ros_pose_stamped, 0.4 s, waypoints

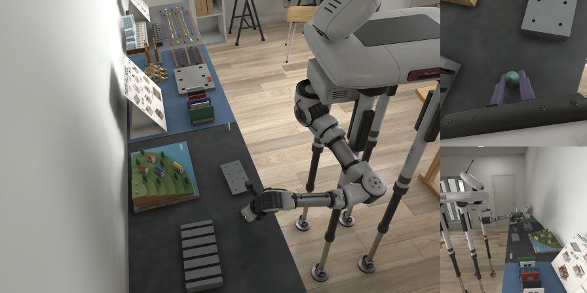R 552 260 24, 35 -46 -82, -79 -61 0, 20. Base. Camera 637 1021 1084, -2 -74 -68, -99 10 -8
pose: {position: {x: 0.5523, y: 0.2601, z: 0.0245}, orientation: {x: 0.855, y: -0.421, z: 0.271, w: 0.135}}
gripper: {position: 0.0197}
base: {forward: 0.0000, left: 0.0000, turn_left: 0.000}

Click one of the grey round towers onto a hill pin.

pose: {position: {x: 0.5732, y: 0.2528, z: 0.0568}, orientation: {x: 0.855, y: -0.421, z: 0.271, w: 0.134}}
gripper: {position: 0.0000}
base: {forward: -0.0001, left: 0.0000, turn_left: 0.000}
